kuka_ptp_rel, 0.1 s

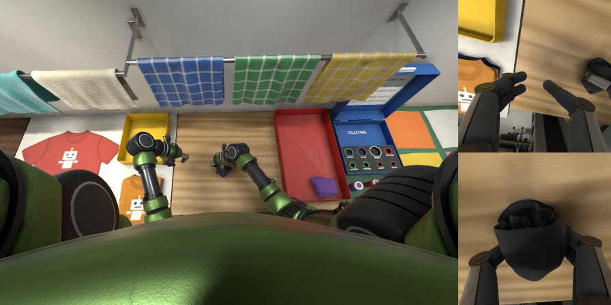R joints -32 -4 84 38 -61 109, 369 33 18, 0 0 -100, 0 -100 0, 34, tips 0 -25 143, 12 26 145, -12 27 145. L joints 19 -16 117 41 -104 91, 355 241 152, 0 1 -100, 18 -98 -1, 26, tips 0 22 146, 12 -21 147, -12 -21 147. Torso joints 756. Base. Head 0 69. Camera 88 1 956, 36 0 -93, 0 -100 0

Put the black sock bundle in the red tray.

R: PTP_REL {A1 0.04, A2 -0.09, A3 0.71, A4 -0.19, A5 -0.51, A6 0.39}
R: GRIP(22.0)
R: SET_thumb({thumb_x 0.0, thumb_y 1.0, thumb_z 0.3})
R: SET_index({index_x 0.0, index_y -1.4, index_z 0.3})
R: SET_middle({middle_x 0.0, middle_y -0.9, middle_z 0.3})
L: GRIP(26.5)
